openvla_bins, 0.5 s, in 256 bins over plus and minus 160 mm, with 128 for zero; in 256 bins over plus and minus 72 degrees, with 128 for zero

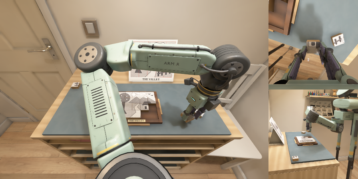R 232 106 438, 1 71 71, 93 -26 25, 39. Base. Head 0 45. Camera 468, 0 -71 -70

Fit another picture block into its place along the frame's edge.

48 106 154 128 63 64 62 128 128 128 128 128
